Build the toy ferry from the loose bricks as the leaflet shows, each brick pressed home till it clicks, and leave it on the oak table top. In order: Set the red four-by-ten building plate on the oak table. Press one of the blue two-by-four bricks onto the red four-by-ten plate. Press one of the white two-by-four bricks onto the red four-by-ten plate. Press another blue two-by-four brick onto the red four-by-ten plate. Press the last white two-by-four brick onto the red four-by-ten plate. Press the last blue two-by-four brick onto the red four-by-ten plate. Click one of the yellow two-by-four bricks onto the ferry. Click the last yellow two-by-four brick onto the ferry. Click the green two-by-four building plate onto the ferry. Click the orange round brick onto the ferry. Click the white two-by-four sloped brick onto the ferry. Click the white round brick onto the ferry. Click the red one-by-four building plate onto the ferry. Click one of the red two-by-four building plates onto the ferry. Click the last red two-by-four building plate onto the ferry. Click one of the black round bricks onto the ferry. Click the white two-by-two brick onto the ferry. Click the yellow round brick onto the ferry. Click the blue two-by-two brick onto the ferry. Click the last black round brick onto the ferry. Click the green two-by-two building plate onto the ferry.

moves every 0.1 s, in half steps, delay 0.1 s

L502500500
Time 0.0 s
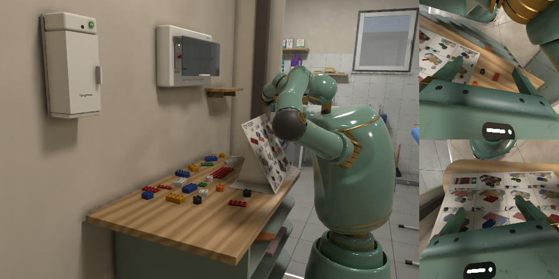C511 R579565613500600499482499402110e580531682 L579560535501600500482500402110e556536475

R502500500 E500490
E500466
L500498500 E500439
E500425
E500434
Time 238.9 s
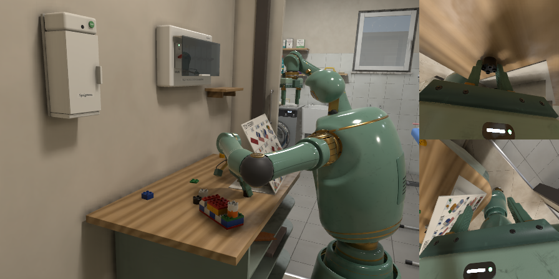C511 R603539667500600500589500545077e666518681 L540613544539591512471500596031e534567467

L492452487
L481454473
L466472455
L456494444
L464512457
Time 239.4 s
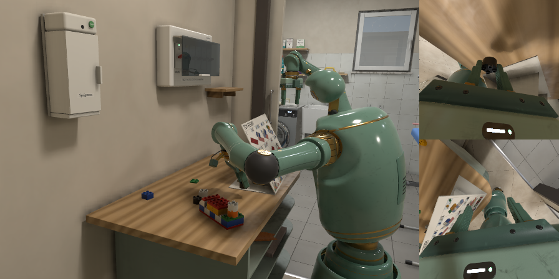C511 R603539667500600500589500545077e666518681 L533604535539591512471500596031e539564462

L482524477
L492530489
L497530496
L500526500
L502522500
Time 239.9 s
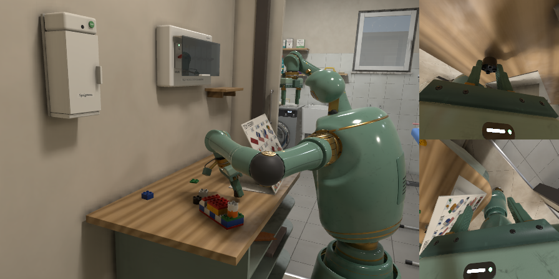C511 R603539667500600500589500545077e666518681 L530612532539591512471500596031e540565461

L502516500
L502510500
hold
L500500500500500502519
hold
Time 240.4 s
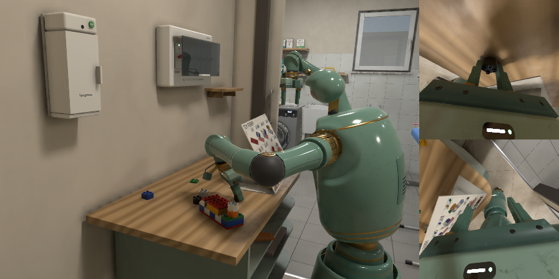C511 R603539667500600500589500545077e666518681 L531614532539591512471500596033e541565460

L500498500500500500500
hold
hold
hold
L500480498497500509500
L498464498495502519500
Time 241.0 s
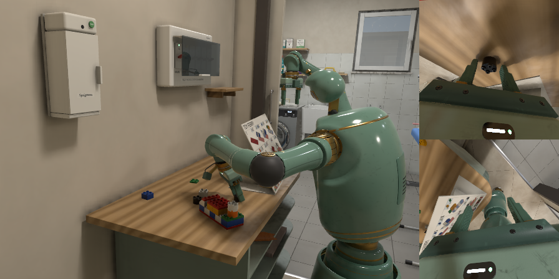C511 R603539667500600500589500545077e666518681 L530614532538592512471500596050e541565460

L496462501495514521500
L493468505495528521500
L491482518495542521500
L492490528497550521500e467494534
L497494519499552520500
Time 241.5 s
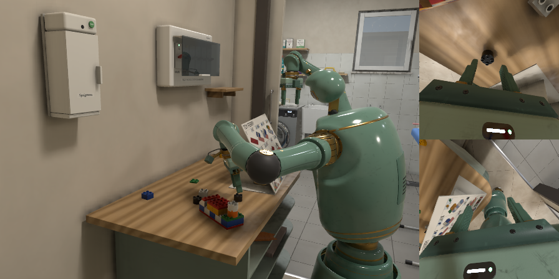C511 R603539667500600500589500545077e666517681 L528606534520598501495500600050e535564466

L502494502501552520500
L509496482503550520500
L510496472505544517500
L507498479506534511500
L505500491503522508500
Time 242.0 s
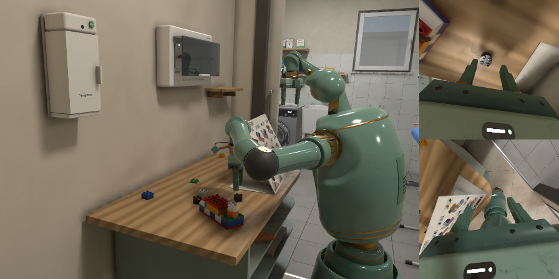C511 R603539667500600500589500545077e666517681 L530605532502600499540500592050e539562462

L502502498501512504500
hold
hold
hold
hold
hold
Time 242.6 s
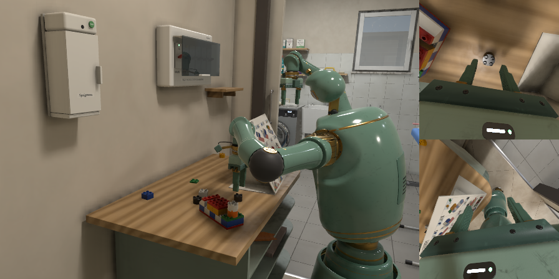C511 R603539667500600500589500545077e666517681 L530605532500600500547500588050e540562461

hold
L502512498
L502524498
L500530498
L500530500
L500526500
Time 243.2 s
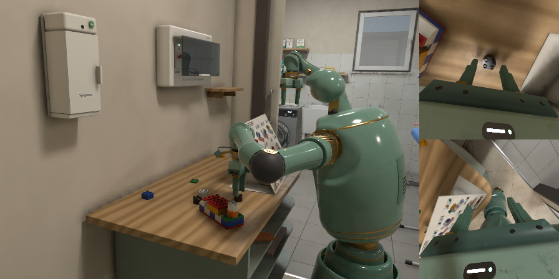C511 R603539667500600500589500545077e666517681 L530612531500600500547500588050e540563460

L502522498
L502512498
hold
hold
L500500500502500500460
L500500500502500500460
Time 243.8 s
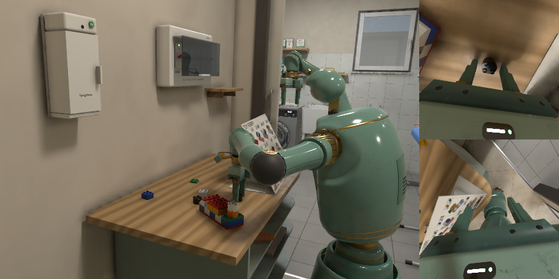C511 R603539667500600500589500545077e666517681 L530615531500600500547500588050e541564460

L502498500500500500462
hold
hold
hold
L500500500
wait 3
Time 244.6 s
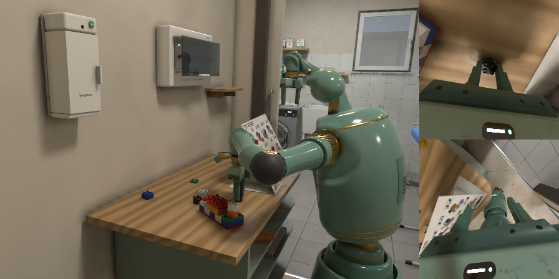C511 R603539667500600500589500545077e666517681 L530615531500600500547500588030e541564460

L500478500
L500456498500502500500
L499438496500508500500
L498428488500514500500
L488426465498522500500
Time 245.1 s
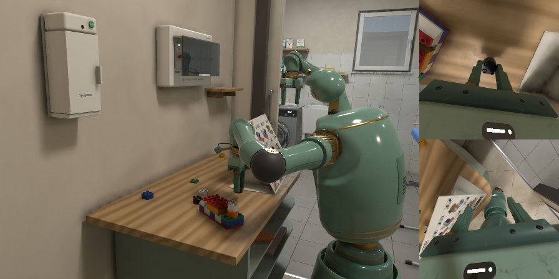C511 R603539667500600500589500545077e666517681 L529604531500600501551499586030e541563460

L480434439498528500500
L472454419498528500500
L466476408498526500500
L463490403498524500500e562506459
L463498401498524500500
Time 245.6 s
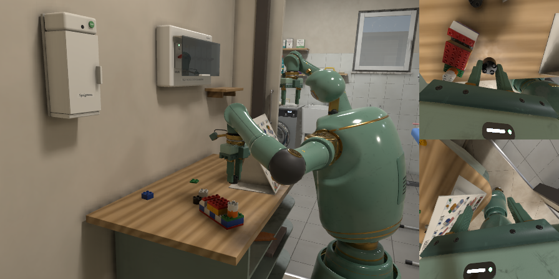C511 R603539667500600500589500545077e666518681 L521592509500600501572499570030e555561450

L466508406498524500500
L472518416496522501500
L480526442496520501500
L489528469498516500500
L496518487
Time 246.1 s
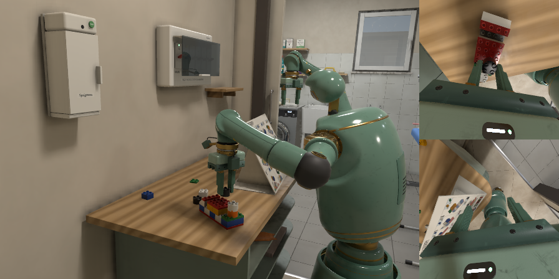C511 R603539667500600500589500545077e666518681 L515597492500600500584500554030e566560444

L499506496500504502500
hold
L502500500500500500500
hold
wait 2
L500508500
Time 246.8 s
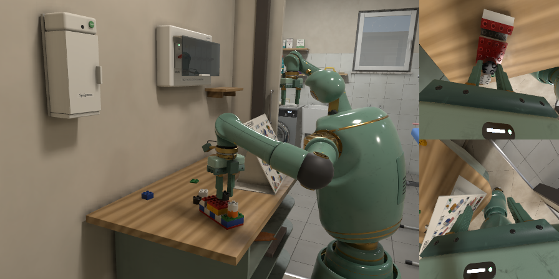C511 R603539667500600500589500545077e666518681 L515598491500600500585500553030e567560444

L498514498502498498500
L500514498e500508500
L500510500e502512498
L500506500e500506500
L502506500
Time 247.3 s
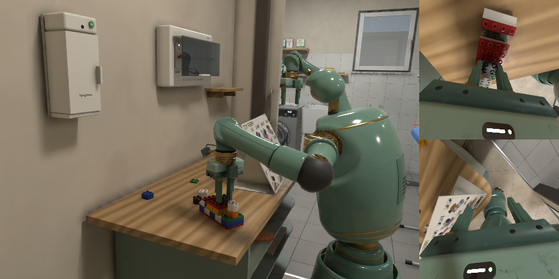C511 R603539667500600500589500545077e666518681 L514601491501600501584499554030e567562444

L502506500
L500506500
L500510500
L502512500
hold
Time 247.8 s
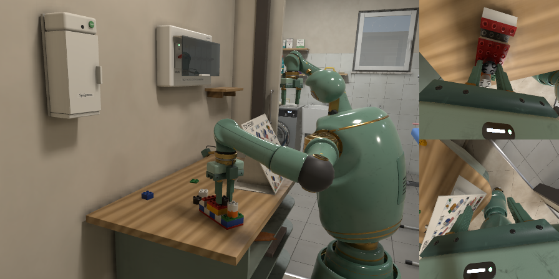C511 R603539667500600500589500545077e666518681 L514602491500600501584499554030e567562444

L500508500
hold
hold
L500504500
L500500500500500500515
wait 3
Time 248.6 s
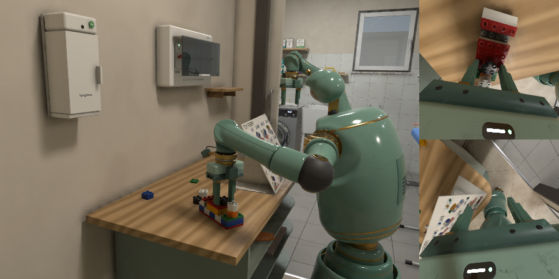C511 R603539667500600500589500545077e666518681 L514602491500600501584499554045e567562444

hold
hold
R487510506502500502500 L502478500
R468522515504500501500 L501456504500502500507
R449536525507500503500 L489454532500518500500
R434548531509500505500 L478464564500534500500
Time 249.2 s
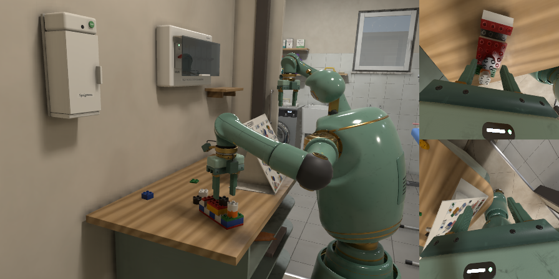C511 R597544670499600503589499545077e661520682 L514595494500600501587499549052e563560445

R425554537509500505500 L470482588500536500500
R421556538509500507500 L466496599500530500500
R421556536509500507500 L467502603500530500500
R418556534509500507500 L467504605500532500500
R418556532510500509500 L467506605500532500500e422506578
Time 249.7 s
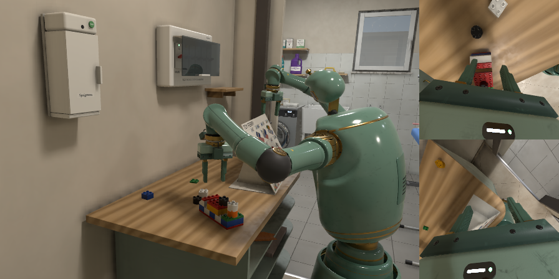C511 R576560680495599511589499545077e646526685 L505593520501600500598499520052e539562462

R417556528512498508472 L466512601500532502500e434500578
R417556526512492508500 L470528590500536502500e450508565
R415556524512484508500 L476546573502536502500
R412556521512476508500 L485550543502528502500
R413554515510468509500 L495540517500520502500
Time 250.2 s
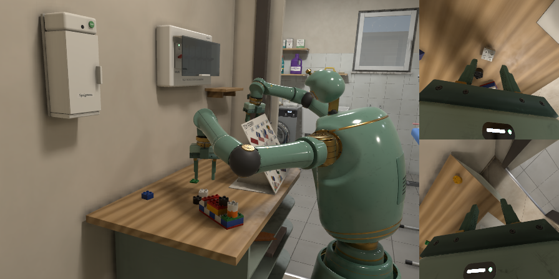C511 R552576687488597520584499554049e630535683 L497602542501600500599499489052e527565478

R413552511510466511500 L500520502
R410554509510466512500
R410556509510468511500 L500500498
R414556506508470511500
R422558505508472511500
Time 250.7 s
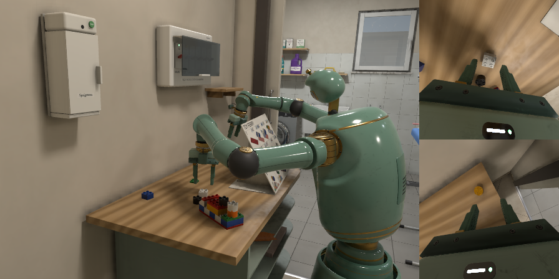C511 R529591690475594521564500577049e615546678 L497605542500600500599500485052e526566478

R434558505508472511500 L502498500
R458550503506476511500
R480534501504482510500
R492516501503490506500
hold
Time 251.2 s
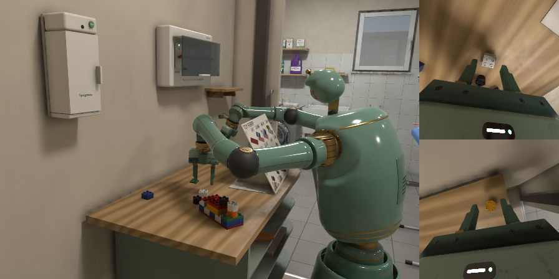C511 R519603690465591520548500588049e610555676 L497605542500600500599500485052e527566478

hold
R502498500
L502502500
L501512496500502500500
L501522492500504500500
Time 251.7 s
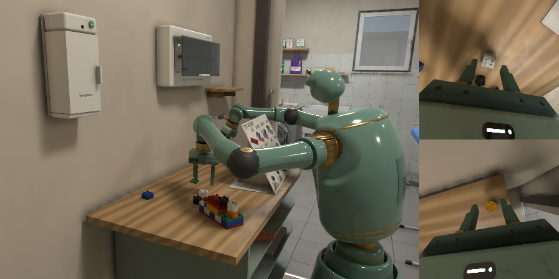C511 R518603690464591520548500588049e610555676 L497606542500600500599500484052e527566478

L501528492
L501530496
L502528498
L500524500
L500514500
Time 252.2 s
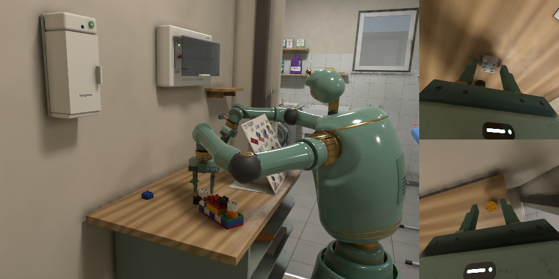C511 R518603690464591520548500588049e610555676 L497614541500600500599500483052e528569477

hold
L502498500
L502498500502500500460
L502498500502500500460
L500498500500500500460
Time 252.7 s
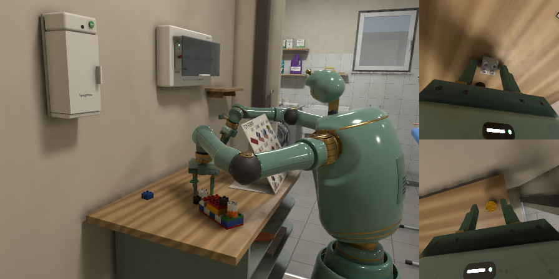C511 R518603690464591520548500588049e610555676 L497615541501600501599500483031e528569476

L500498500500500502490
L502498500500500502490
L502498498500500500490
hold
hold
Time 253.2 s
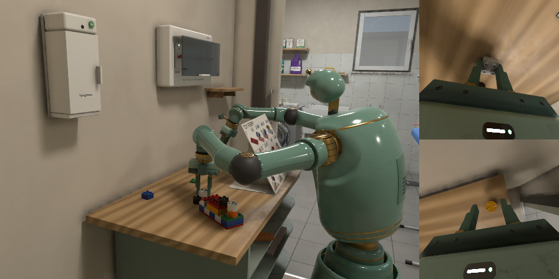C511 R518603690464591520548500588049e610555676 L497615541500600501599500483030e528569476

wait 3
L502478500
L502456500500498500500
L503436495500490500500
L506424487498478500500
L512422462498466500500
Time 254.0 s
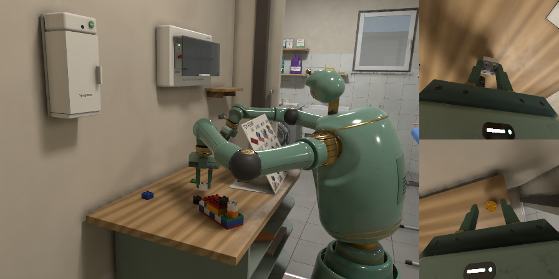C511 R518603690464591520548500588049e610555676 L498604540500600501599500489030e528565476

L518430436500460500500
R502498498500498500500 L527450416500460498500
L530472404500464498500
L531484397498466500500
L531490397498468500500
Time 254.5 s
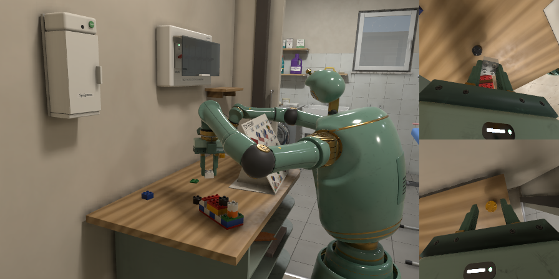C511 R518603690464591519547500588049e610555676 L503590520499600501597500524030e541561460

L530500404500468498500
L528510412500466498500
L520520440498470498500
L511526468498478500500
L504518487498488500500
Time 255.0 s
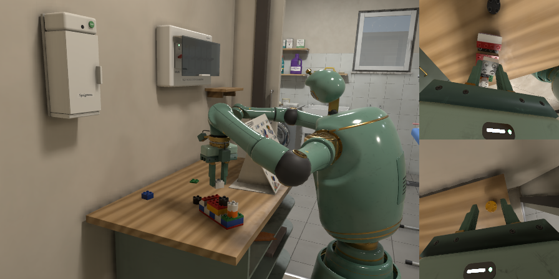C511 R519603690464591519547500588049e610555676 L510592500500600500587500549030e555561449

L502506498500496500500
hold
hold
hold
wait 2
L500512498500498500500
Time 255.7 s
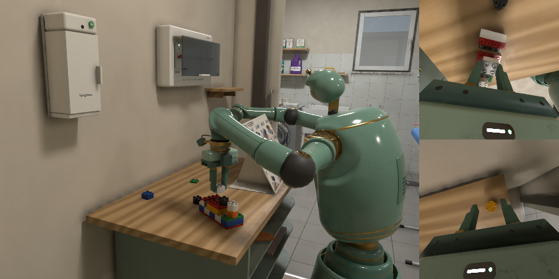C511 R518603690464591519547500588049e610555676 L510594498500600500584500554030e557561448

L497526496
L499526496
L503516495
L504510497
L502508498
